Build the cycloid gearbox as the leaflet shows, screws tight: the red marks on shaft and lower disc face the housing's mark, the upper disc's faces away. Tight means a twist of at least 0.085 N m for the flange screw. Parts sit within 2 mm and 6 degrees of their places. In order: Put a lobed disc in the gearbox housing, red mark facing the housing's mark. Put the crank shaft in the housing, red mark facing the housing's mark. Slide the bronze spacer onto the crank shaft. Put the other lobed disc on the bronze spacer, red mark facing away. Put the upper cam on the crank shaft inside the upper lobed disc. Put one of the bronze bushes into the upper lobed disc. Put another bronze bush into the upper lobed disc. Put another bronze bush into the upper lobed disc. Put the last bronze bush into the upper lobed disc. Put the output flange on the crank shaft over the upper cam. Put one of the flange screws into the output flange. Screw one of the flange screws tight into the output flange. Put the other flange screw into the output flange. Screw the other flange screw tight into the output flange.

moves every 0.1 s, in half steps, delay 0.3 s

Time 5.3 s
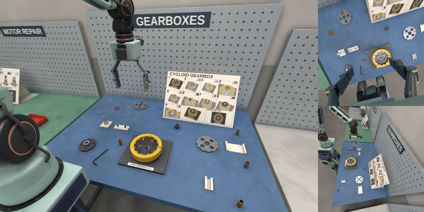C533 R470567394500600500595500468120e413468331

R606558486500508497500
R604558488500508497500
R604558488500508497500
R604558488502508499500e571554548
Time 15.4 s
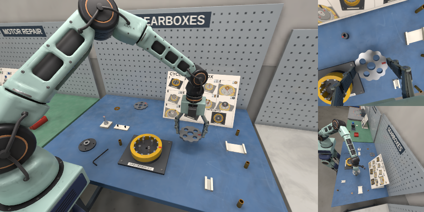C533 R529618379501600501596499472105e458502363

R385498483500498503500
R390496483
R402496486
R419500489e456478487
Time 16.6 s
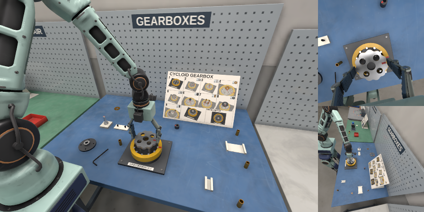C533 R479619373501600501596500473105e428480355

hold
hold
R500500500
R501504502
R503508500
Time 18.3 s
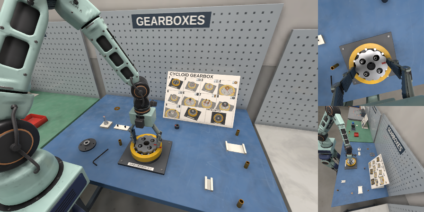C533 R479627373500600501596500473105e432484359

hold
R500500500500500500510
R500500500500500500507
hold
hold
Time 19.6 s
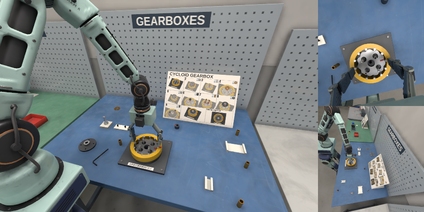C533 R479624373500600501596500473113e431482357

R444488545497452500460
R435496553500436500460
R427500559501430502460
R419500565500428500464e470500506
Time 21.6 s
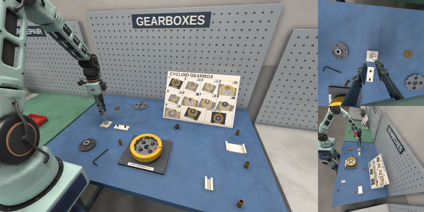C533 R413616427500600500492500600030e406485365

hold
hold
hold
R500512500500502500500
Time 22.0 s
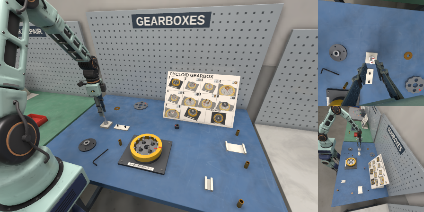C533 R412618428500600500492500600030e406486366

R500524500500504500500
R500530500
R500528500e490514514
R499526498e490514514
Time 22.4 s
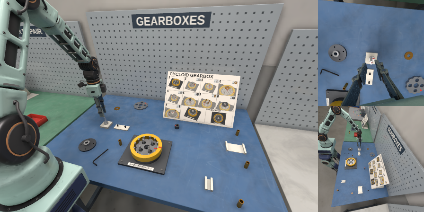C533 R412619428500600500492500600030e406486367

R500524500e496512512
R500518500e501508509
R500512500
R500506500
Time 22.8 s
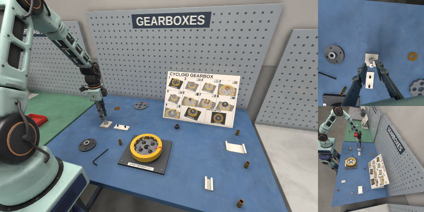C533 R412626428500600500493500600030e405489370

hold
hold
R500500500500500500470
hold
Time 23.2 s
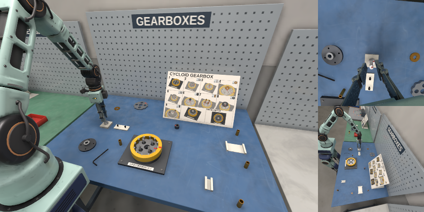C533 R412628428500600500494500600030e405491372

hold
hold
hold
hold
hold
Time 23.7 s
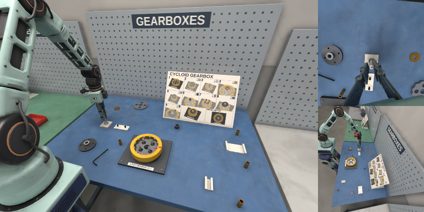C533 R412628428500600500494500600011e405491372

hold
R500486500
R500472500
R500456500
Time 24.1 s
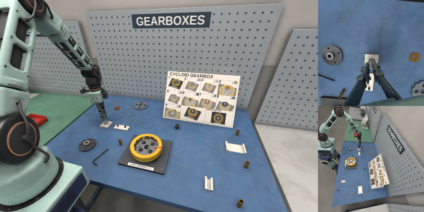C533 R412628428500600500494500600010e405491372

R502446499
R507424495
R515410490500504500500
R528428478500518500500
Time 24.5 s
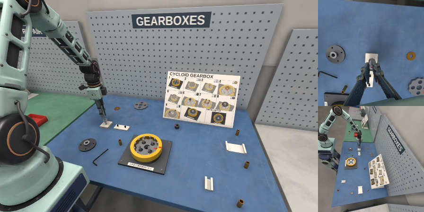C533 R412621428500600500494500600010e405488369

R542456466500536500500
R558480454499552498500
R569490446499564498500
R576498438498568501500
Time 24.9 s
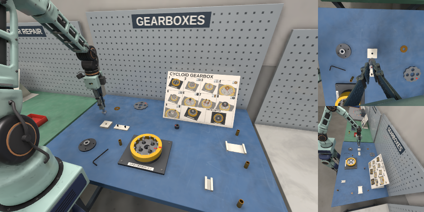C533 R417605424500600501503499600010e407480358

R583500434498570501500
R585500433500568500500e511488475
R583498434499566498500
R583498431499568498500
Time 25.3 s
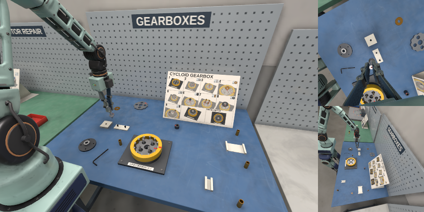C533 R430603413500600501543499590010e409475350

R583500434499568498500
R585500433500570500500
R581500435500568500500
R580500436497568500500
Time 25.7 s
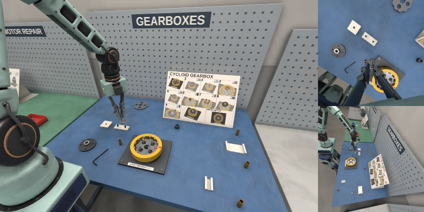C533 R450603396500600501586499552010e413473345

R572502442497566500500
R555504456499560498500
R538508471500550500500
R531514475500528500500
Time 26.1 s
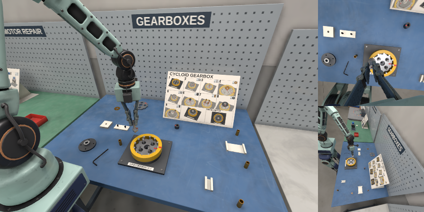C533 R467604382500600501600500502010e418472343

R531522475499510498500e516512523
R522536479e518516529
R512544489e522520531
R503540498e519518526
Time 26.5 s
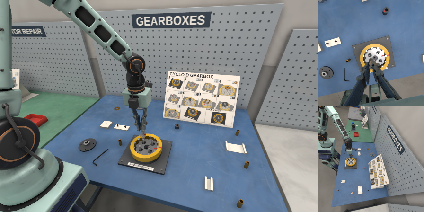C533 R476606375500600501596500473010e421473345

R502532499e517514520
R500522500e512510514
R500514500e507508507
R498510501e503506505
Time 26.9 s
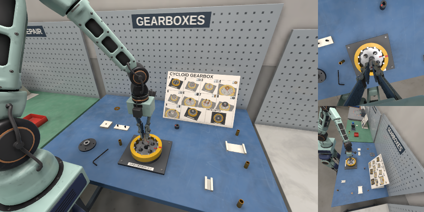C533 R479615373500600500596500472010e426477351

R500506500
hold
R500500500
hold
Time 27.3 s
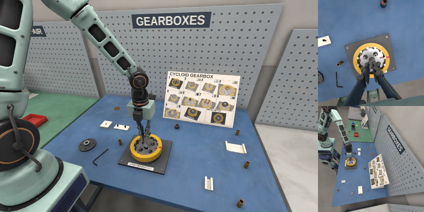C533 R479618373501600500596500473010e428479353

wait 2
R500504500
R500508500501498502500
R500510500
R500510500500500500500
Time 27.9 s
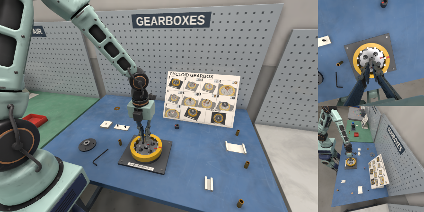C533 R479618373501600501596500473010e428479354

R500510500
R500510500
R500512500
R500510500
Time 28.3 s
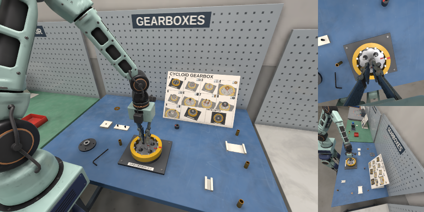C533 R478621373500600501596500473010e429480355

hold
R500500500
hold
hold
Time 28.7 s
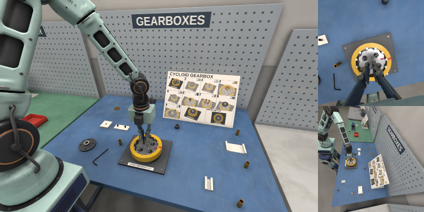C533 R479623373500600501596500473010e431481356

R500500500500500500511
hold
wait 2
R500492500
R500474500
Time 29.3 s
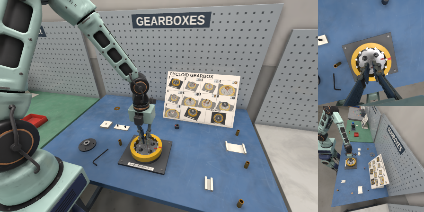C533 R479623373500600501596500473018e431481356

R495460506
R490452514
R476458539500500500536
R458474572
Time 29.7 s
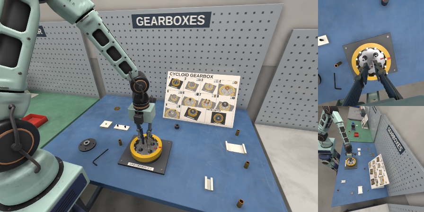C533 R479621373500600501596500473022e429480354

R441490596
R435498605
R434500608500498500500e455524544
R433500609
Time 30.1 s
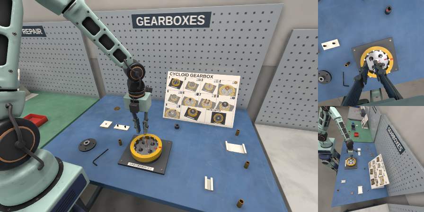C533 R475612379500600501596500473022e422477352

R433502606
R434502608
R436500607
R436500607
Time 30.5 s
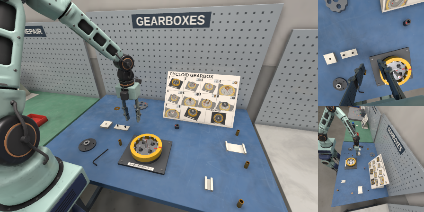C533 R459612405501600500597499474054e412482361

R433500609
R434502608501498502500
R434502608e471558545
R434502608
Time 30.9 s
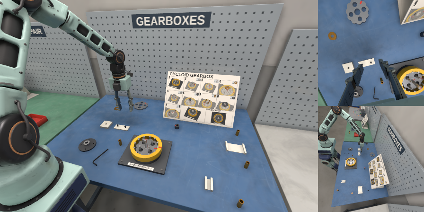C533 R445612429501600500597499474058e405490370

R435502605
R438506603
R444522591503498500500
R458542572
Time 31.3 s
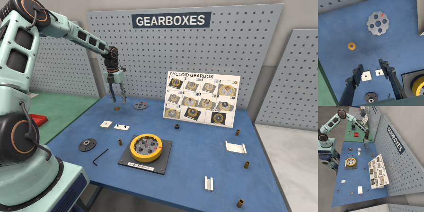C533 R431612452500600499597500475058e399503381

R475560545
R491572521
R500566507
R501552502
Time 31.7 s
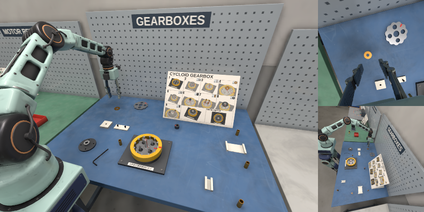C533 R419616472501600499597499476058e398520391

R502536499
R502524499
R503514500
R500510500
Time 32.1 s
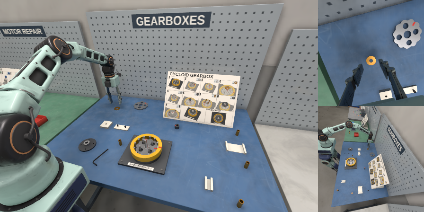C533 R418629475500600500597500475058e399530394

R500504500
R500502500
hold
hold
